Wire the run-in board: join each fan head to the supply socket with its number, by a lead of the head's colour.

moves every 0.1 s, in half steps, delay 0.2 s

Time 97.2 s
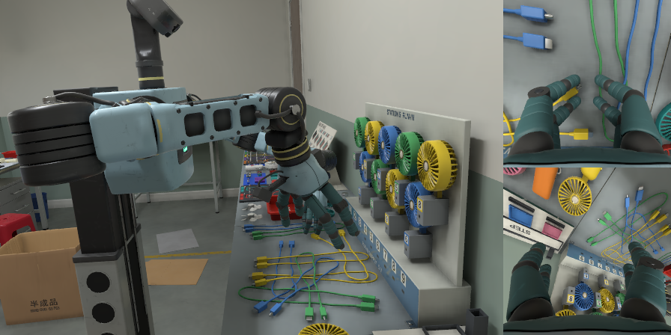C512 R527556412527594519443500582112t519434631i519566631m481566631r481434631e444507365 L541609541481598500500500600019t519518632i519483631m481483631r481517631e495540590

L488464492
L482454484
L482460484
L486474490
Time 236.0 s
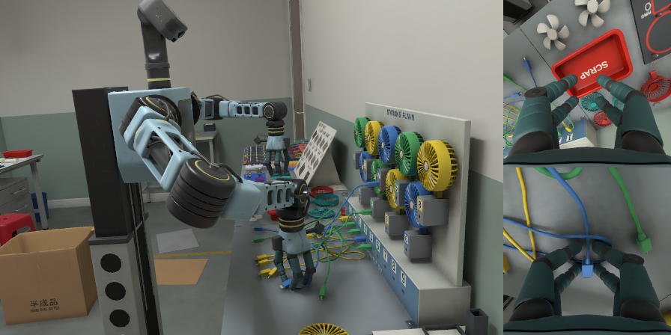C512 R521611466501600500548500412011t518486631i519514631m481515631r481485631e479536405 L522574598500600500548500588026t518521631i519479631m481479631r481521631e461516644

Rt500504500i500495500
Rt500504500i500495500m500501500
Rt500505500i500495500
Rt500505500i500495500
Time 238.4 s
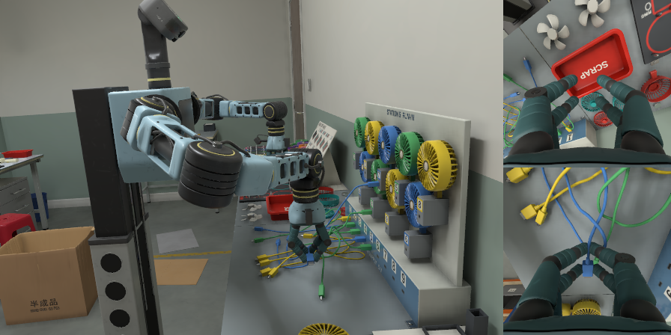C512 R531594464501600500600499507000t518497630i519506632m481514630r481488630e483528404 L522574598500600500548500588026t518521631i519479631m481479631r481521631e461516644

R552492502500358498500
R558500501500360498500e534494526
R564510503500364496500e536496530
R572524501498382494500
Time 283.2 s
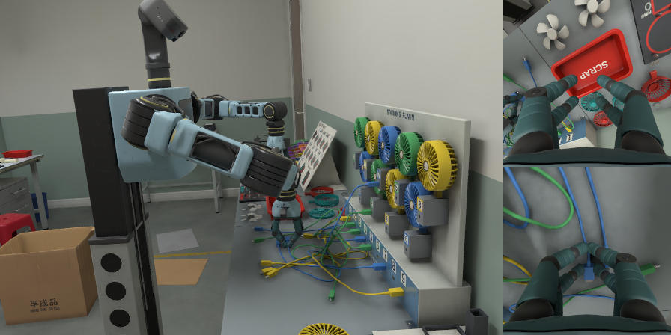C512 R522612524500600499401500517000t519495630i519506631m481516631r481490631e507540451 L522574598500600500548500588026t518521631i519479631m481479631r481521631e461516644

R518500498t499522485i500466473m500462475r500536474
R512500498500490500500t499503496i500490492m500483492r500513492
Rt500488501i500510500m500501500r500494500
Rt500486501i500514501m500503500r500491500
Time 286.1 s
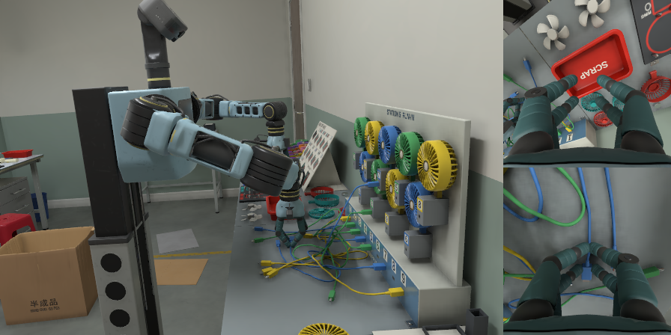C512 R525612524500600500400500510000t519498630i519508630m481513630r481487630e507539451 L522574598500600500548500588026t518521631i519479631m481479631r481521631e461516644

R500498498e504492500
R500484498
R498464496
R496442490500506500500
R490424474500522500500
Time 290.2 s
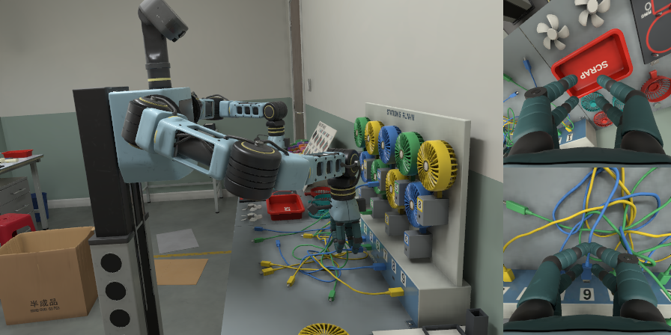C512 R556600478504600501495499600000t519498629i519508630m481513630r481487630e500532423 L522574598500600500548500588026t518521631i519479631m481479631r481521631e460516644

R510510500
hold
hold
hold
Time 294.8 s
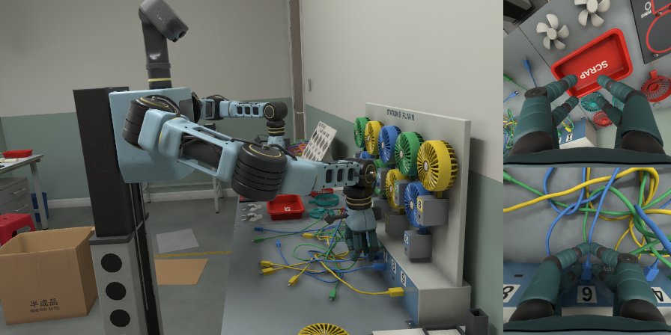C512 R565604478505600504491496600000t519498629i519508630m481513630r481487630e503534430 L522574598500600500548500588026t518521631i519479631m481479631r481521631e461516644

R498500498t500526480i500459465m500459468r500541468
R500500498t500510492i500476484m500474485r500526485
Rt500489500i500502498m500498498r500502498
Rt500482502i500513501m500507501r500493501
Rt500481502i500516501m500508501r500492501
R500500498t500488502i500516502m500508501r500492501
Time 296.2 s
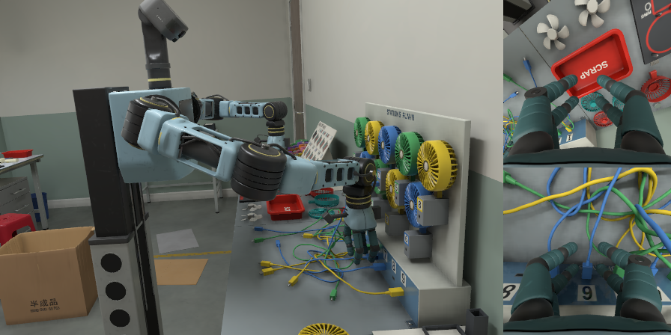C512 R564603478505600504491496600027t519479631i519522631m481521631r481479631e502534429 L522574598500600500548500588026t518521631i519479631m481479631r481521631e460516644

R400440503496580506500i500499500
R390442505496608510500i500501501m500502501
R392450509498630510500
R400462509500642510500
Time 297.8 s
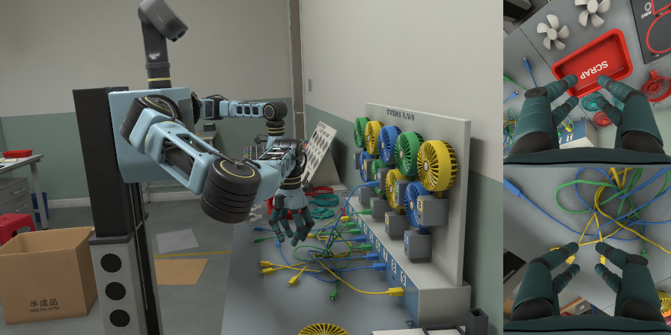C512 R521592484500600499567499426022t519481631i519519631m481520631r481481631e489539415 L522574598500600500548500588026t518521631i519479631m481479631r481521631e461516644

R458550494
R468540492500514500500
R478526494
R488514496
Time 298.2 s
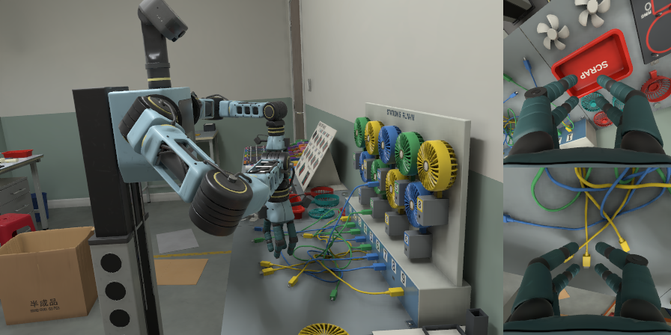C512 R513600484500600499531499405022t519481631i519519631m481520631r481481631e485544414 L522574598500600500548500588026t518521631i519479631m481479631r481521631e461516644

hold
hold
hold
hold
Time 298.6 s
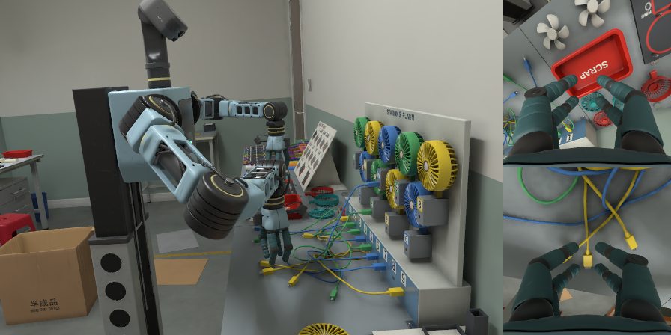C512 R511604484500600500530500404022t519481631i519519631m481520631r481481631e483544413 L522574598500600500548500588026t518521631i519479631m481479631r481521631e461516644

hold
R498504496504500486500i500499500m500498500
R498508494508500474500t500504499i500493498m500493498r500506499
R494516492512500462500t499500500i500499500m500499500r500500501
R494520494512500460500t500500501r500500501
R492524496510500470500t500499501
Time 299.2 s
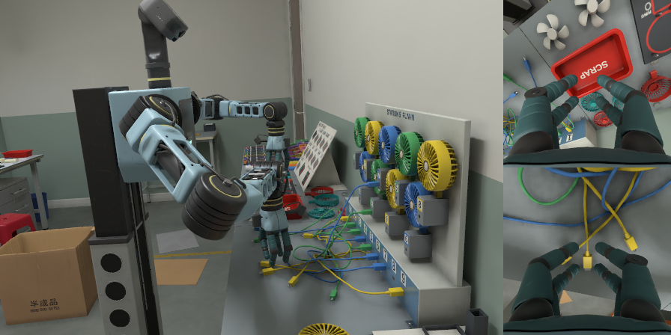C512 R511604484505600501530500405020t519481631i519518631m481518631r481481631e482544411 L522574598500600500548500588026t518521631i519479631m481479631r481521631e461516644

R496524496506498482500r500499500
R502518488504488492500
R508512478502476496500
R508504466500466498500
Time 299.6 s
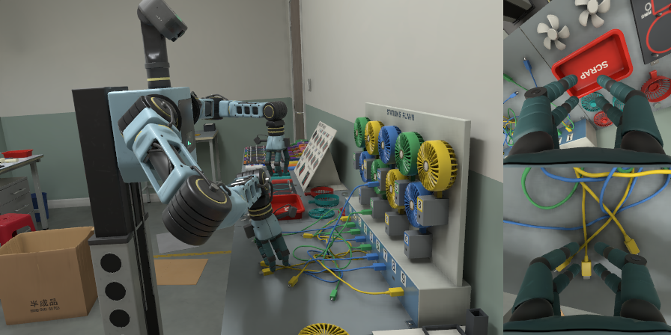C512 R511608483522597507530500405020t519482631i519518631m481518631r481482632e476544407 L522574598500600500548500588026t518521631i519479631m481479631r481521631e461516644

R506502462498464502500
R500508468492472518500
R498512480482484534500
R500512492480494536500
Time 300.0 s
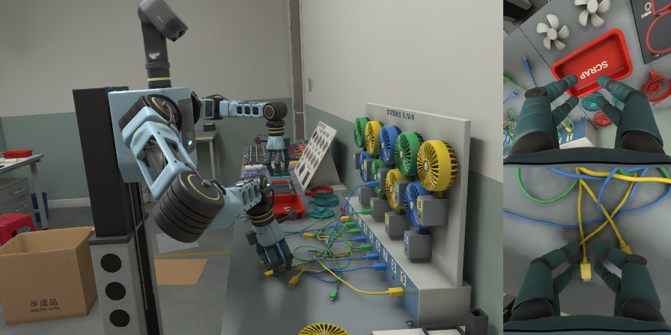C512 R512609479522597510543499410020t519482631i519518631m481518631r481481631e473541404 L522574598500600500548500588026t518521631i519479631m481479631r481521631e461516644

R506508502484498530500
R508504506490500520500
R510504508t500506500i500495500m500495500r500505500
Re518502512
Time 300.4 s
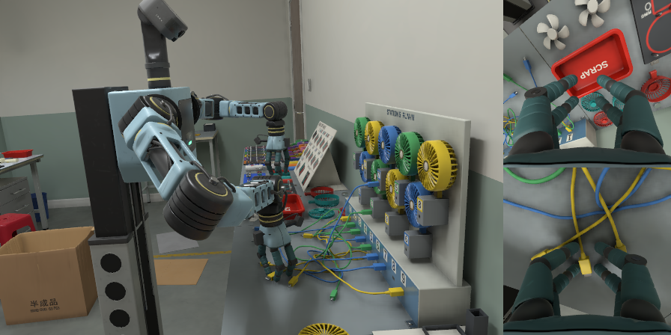C512 R512611477506600503549500413020t519482631i519518631m481518631r481481631e478542407 L522574598500600500548500588026t518521631i519479631m481479631r481521631e461516644

R504504502t500506500i500495500m500495500r500505500
R502504502t500506500i500495500m500499500r500501500
Rt500506500i500495500
R500504502t500506500i500495500
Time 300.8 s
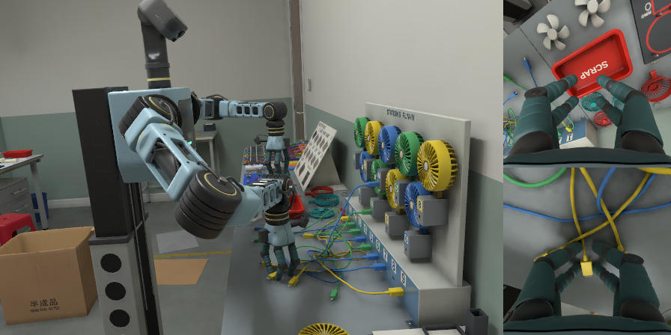C512 R513611478501600500549500413011t519487632i519514631m481515631r481484631e481542409 L522574598500600500548500588026t518521631i519479631m481479631r481521631e461516644

Rt500507500i500495500
Rt500507500i500495500
Rt500507499i500494499
Rt500503499i500493499
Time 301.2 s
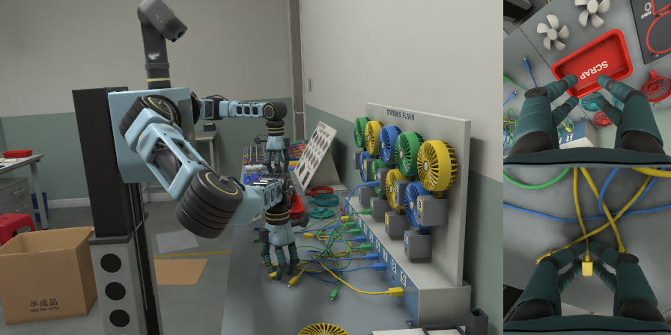C512 R513611478501600501549500413000t518493632i519509631m481516632r481484631e481542410 L522574598500600500548500588026t518521631i519479631m481479631r481521631e461516644

Rt500511495i500486494m500487496r500512496
Rt500524486i500468479m500468483r500531483
Rt500534475i500456461m500456466r500544466
Rt500536471i500453455m500454460r500546461
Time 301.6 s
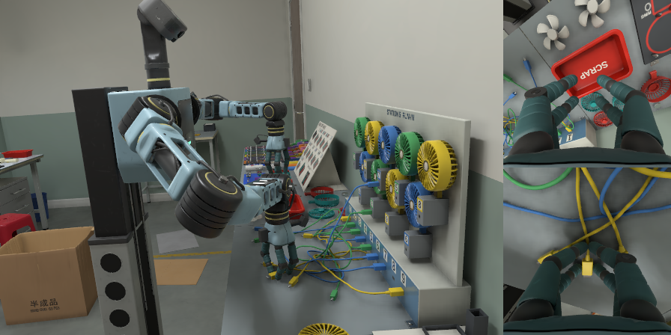C512 R513611478501600501549500413000t518493633i519509633m481515631r481485631e481542410 L522574598500600500548500588026t518521631i519479631m481479631r481521631e461516644

Rt500535472
Rt500533474i500456457m500455461
hold
hold
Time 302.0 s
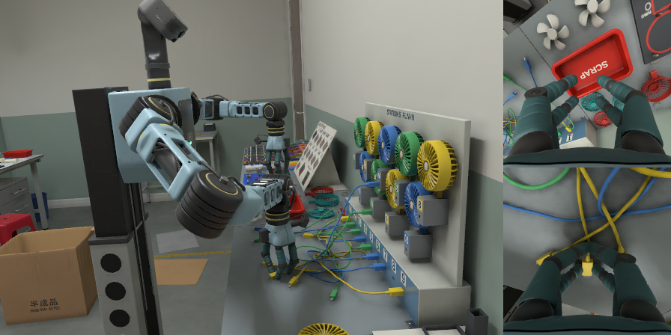C512 R513611478501600500549500413000t519497631i519506631m481513631r481487631e481543410 L522574598500600500548500588026t518521631i519479631m481479631r481521631e461516644

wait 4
R490502494
R482502490t500532475i500456458m500455462r500544463
R478502488t500523484i500465472m500463475r500536475
R482504490t500502496i500489492m500485493r500515493
Rt500486500i500510500m500504500r500496500
R492502496500500500500t500484500i500514500m500506500r500494500
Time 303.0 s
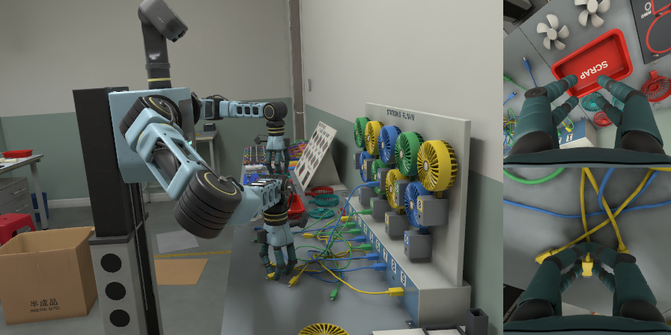C512 R512611477501600500549500413000t519497631i519507631m481513631r481487631e480542409 L522574598500600500548500588026t518521631i519479631m481479631r481521631e461516644

Rt500485501i500516501m500507500r500494500
R498502498t500494501r500494501
R504502502500500500500i500503501m500505501
R508502504500500502500i500499500m500501500r500498500
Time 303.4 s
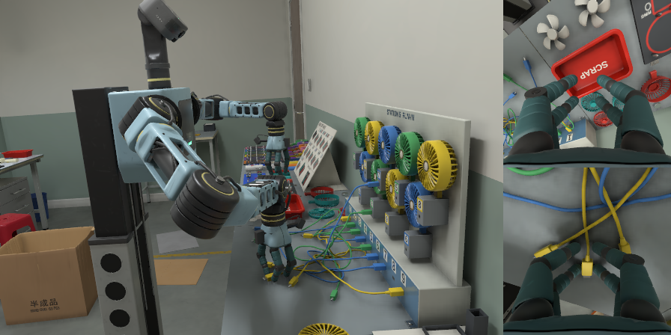C512 R511612477501600500549500413019t519482631i519517631m481517630r481483630e479542408 L522574598500600500548500588026t518521631i519479631m481479631r481521631e461516644

R508504506498500502500t500504498i500491498m500493498r500507498
R506506504498500502500t500510496i500483494m500483494r500517494
Rt500520491i500469484m500468484r500532484
R500504500t500528484i500460471m500459470r500541470
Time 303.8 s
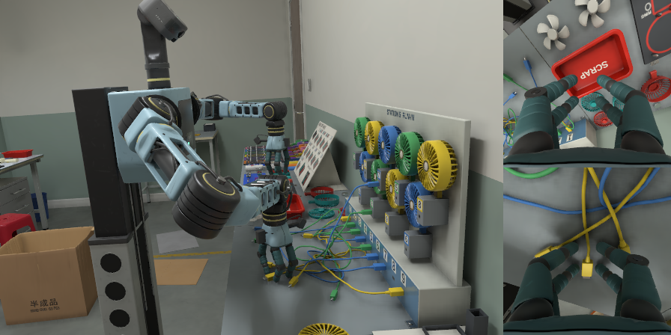C512 R512612477500600500549500413022t518481631i519519631m481519631r481481631e480542409 L522574598500600500548500588026t518521631i519479631m481479631r481521631e461516644

Rt500524485i500466472m500457466r500543466
Rr500543466
Ri500469474
hold
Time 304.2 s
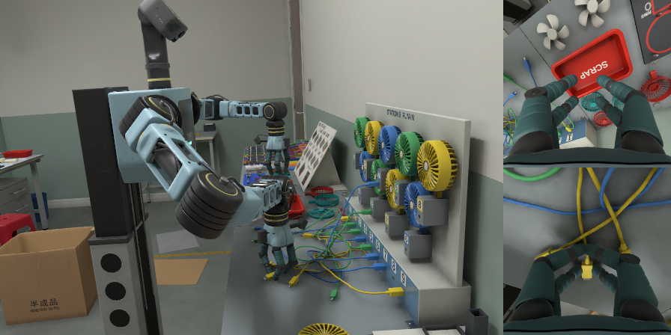C512 R512612478499600499550500413000t519492626i519503625m481513629r481487629e481543410 L522574598500600500548500588026t518521631i519479631m481479631r481521631e461516644

Rm500457466
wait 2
R500496498
R500490498
R504474496500494500500t500523486
R506458490500488500500i500470475
R506450470500468500500r500544465
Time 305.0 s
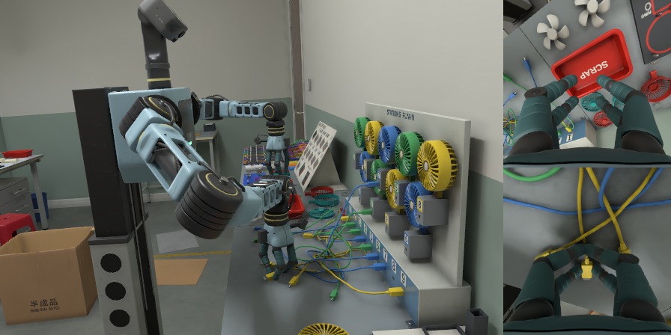C512 R512612477499600499550500413000t518492626i519502625m481512629r481487629e481543410 L522574598500600500548500588026t518521631i519479631m481479631r481521631e461516644

R506452446500448498500
R505460420502424500500i500470474
R511466406502404500500m500457465
R529470402500386500500
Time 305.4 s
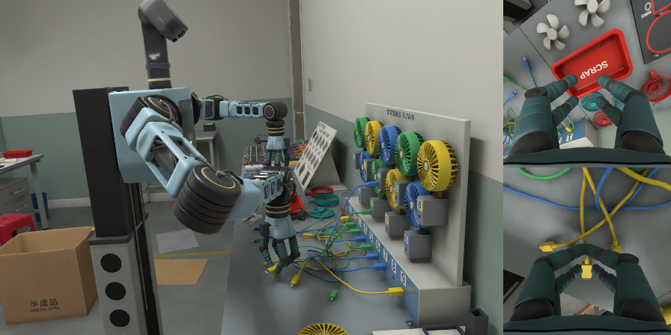C512 R513605474500600499561500420000t518492627i519502625m481512629r481486629e480539407 L522574598500600500548500588026t518521631i519479631m481479631r481521631e461516644

R547470406500374500500
R567472413500366500500e488458482
R579472421500362500500
R585476437500358500500
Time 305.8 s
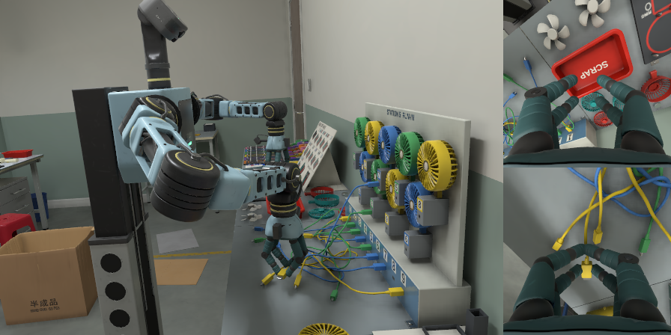C512 R517600460500600500593500464000t518492627i519502625m481512629r481486629e473530399 L522574598500600500548500588026t518521631i519479631m481479631r481521631e461516644

R586480455500356500500
R582486479500356500500
R578490495500356500500
R576494509500358500500e558504535
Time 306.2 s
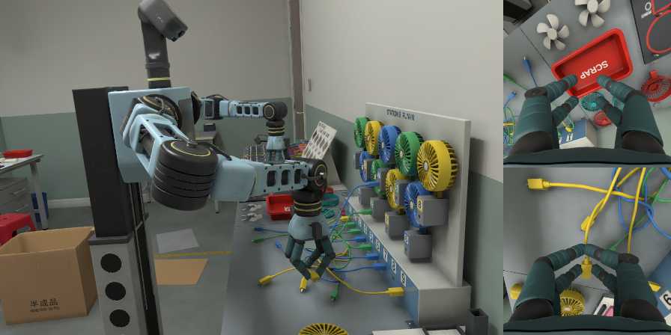C512 R530597449499600500593500537000t518492627i519502625m481512629r481486629e474526399 L522574598500600500548500588026t518521631i519479631m481479631r481521631e461516644

R576498513500362498500
R576506513500380498500
R574516509500404498500
R570528507500438498500
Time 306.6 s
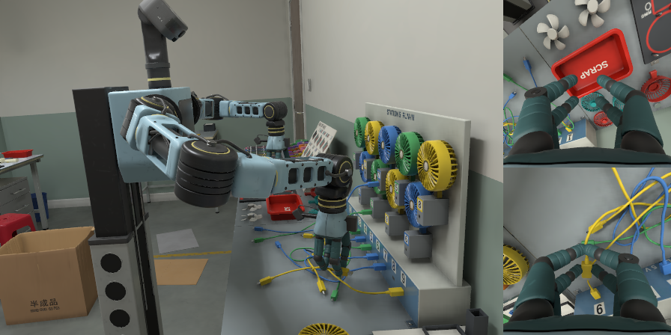C512 R542596449499600500542500591000t518492627i519502625m481512629r481486629e483527404 L522574598500600500548500588026t518521631i519479631m481479631r481521631e461516644

R562536503498464498500
R550534502i500469474
R536528500
R520518500
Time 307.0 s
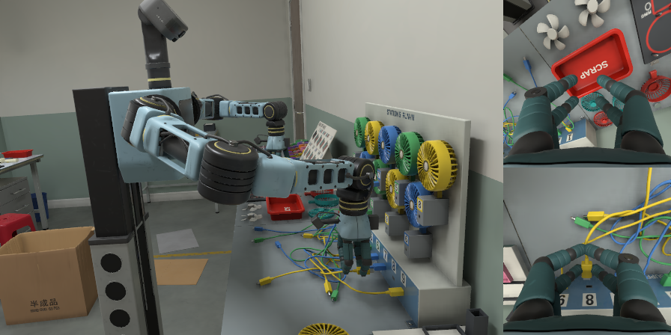C512 R554599451499600500501500600000t518493627i519502625m481512629r481486629e490529411 L522574598500600500548500588026t518521631i519479631m481479631r481521631e460516644

R510510498500500500500
hold
hold
hold
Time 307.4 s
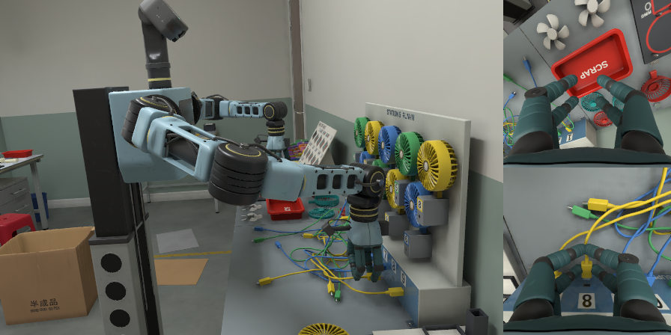C512 R559603451499600499498501600000t518492627i519502625m481512629r481486629e494531415 L522574598500600500548500588026t518521631i519479631m481479631r481521631e460516644

R498500500500500498500
hold
hold
hold
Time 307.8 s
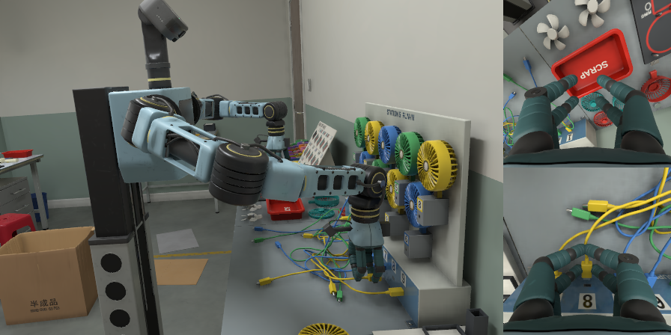C512 R559603451499600499498501600000t518492627i519502625m481512629r481486629e494531415 L522574598500600500548500588026t518521631i519479631m481479631r481521631e460516644

hold
R508500500
R516500502502500498500
R522502502
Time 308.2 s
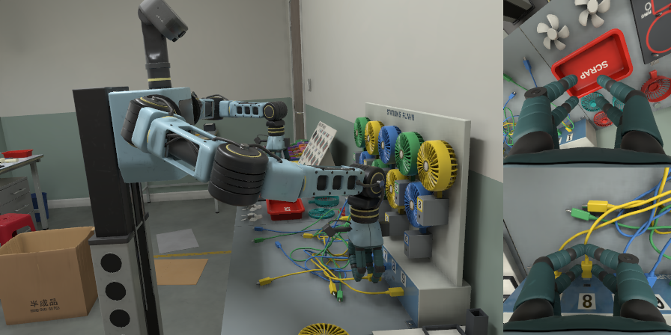C512 R559603451500600499498501600000t518492627i519502625m481512629r481486629e494531415 L522574598500600500548500588026t518521631i519479631m481479631r481521631e460516644

R522504502
R520506500500500498500
R518506500
R516504500
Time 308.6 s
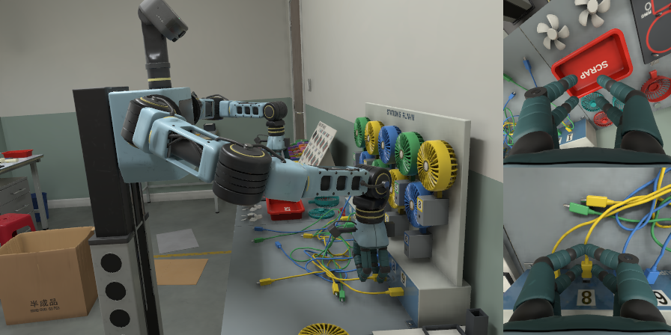C512 R563604451500600500498500600000t518493627i519502625m481512629r481486629e495532417 L522574598500600500548500588026t518521631i519479631m481479631r481521631e460516644

R516502500
R518500498
R520500500
hold
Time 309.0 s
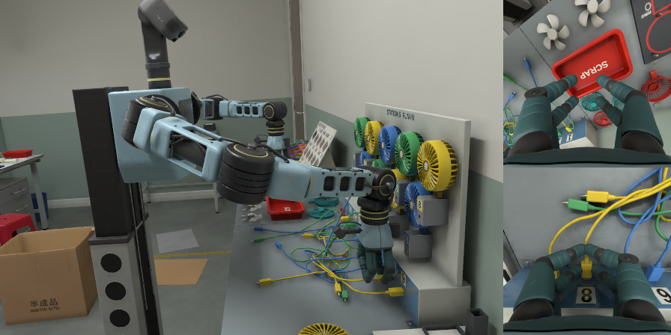C512 R565604451500600500498500600000t518493627i519502625m481512629r481486629e497532419 L522574598500600500548500588026t518521631i519479631m481479631r481521631e460516644

hold
hold
hold
hold
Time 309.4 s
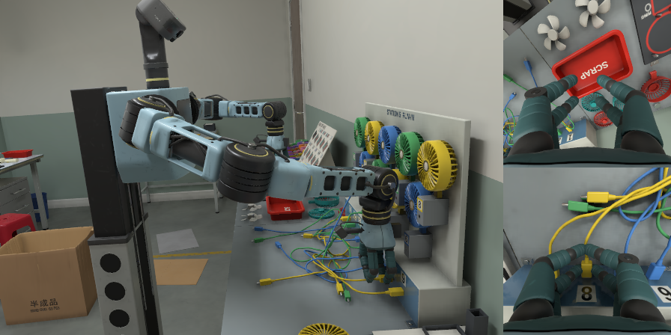C512 R566604451500600500498500600000t518493627i519502625m481512629r481486629e498533421 L521574598500600500548500588026t518521631i519479631m481479631r481521631e461516644

R508502498
R506502500
R510502500
R514502500
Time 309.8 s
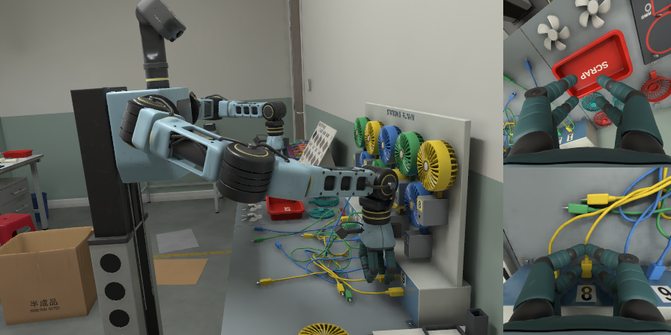C512 R566604451500600500498500600000t518493627i519502625m481512629r481486629e498533421 L521574598500600500548500588026t518521631i519479631m481479631r481521631e461516644

Rt501523485i500469473
hold
hold
hold
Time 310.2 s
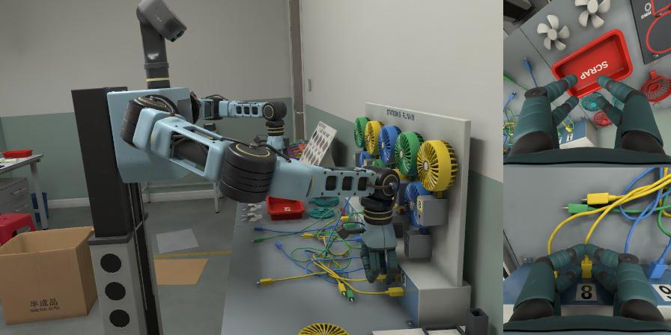C512 R567605451501600500498500600000t518493627i519502625m481512629r481486629e498533422 L521574598500600500548500588026t518521631i519479631m481479631r481521631e461516644

R502500500t500523485
R494498500
R492498500
hold
hold
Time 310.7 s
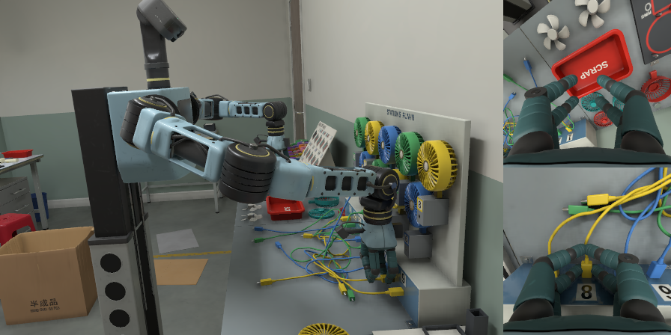C512 R567605451501600500498500600000t518493627i519502625m481512629r481486629e498533421 L522574598500600500548500588026t518521631i519479631m481479631r481521631e461516644

hold
Rr500545464
hold
Rt500523486i500469474m500458466r500544465
R498500500t500515492i500478485m500466478r500536477
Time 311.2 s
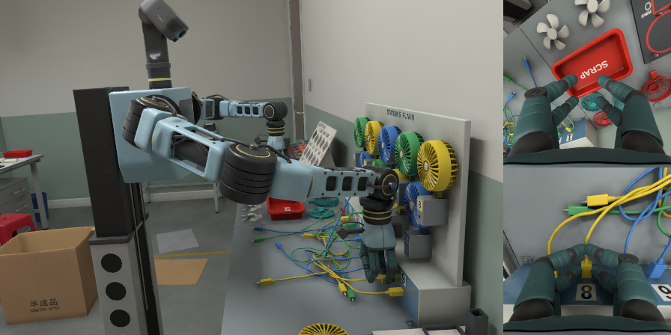C512 R566604451501600500499500600000t518493627i519502625m481512629r481486630e497532420 L522574598500600500548500588026t518521631i519479631m481479631r481521631e460516644

R500500500t501500500i500499499m500488495r500514494
Rt500488504i500516505m500506501r500496501
Rt500486504i500519505m500509501r500493501
Ri500521505m500509501r500493501
Rt500495501i500511503m500506501r500494501
Ri500503501m500502501r500498501
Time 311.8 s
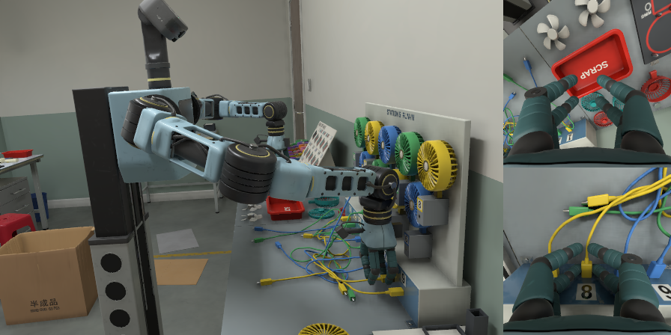C512 R566604451501600500498500600012t518484630i519512629m481516630r481483630e498532421 L522574598500600500548500588026t518521631i519479631m481479631r481521631e460516644

R498496498i500498500
R496492498m500499500r500501500
R494488498
R484480500
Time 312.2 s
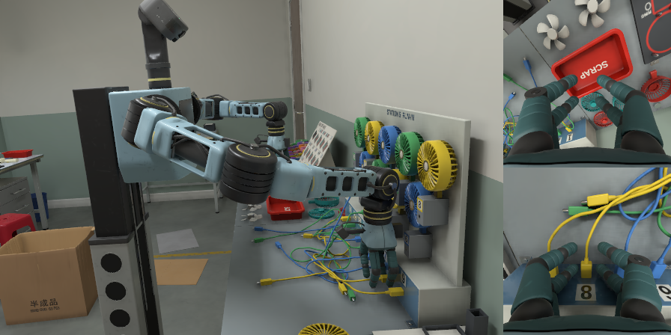C512 R567605451501600500498500600027t518479631i519522631m481521631r481478631e498533421 L522574598500600500548500588026t518521631i519479631m481479631r481521631e460516644

R470470500500504500500t500504500i500496500m500496500r500505500
R448458500500518500500t500508498i500488496m500488496r500513496e472478456
R426448505500536500500t500504500i500496500m500496500r500504500
R404444507502566500500t500509497i500485495m500486495r500514495
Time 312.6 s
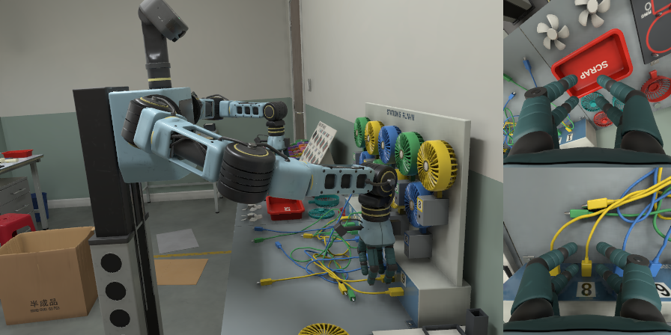C512 R565602451501600500499500600024t518480631i519520631m481520631r481480631e497532419 L522574598500600500548500588026t518521631i519479631m481479631r481521631e460516644

R388442511502594502500t500498501i500502501m500503501r500498501
R384448517502616502500t500498501i500504501r500496501
R390456521502630504500m500507503
R406470527502638502500
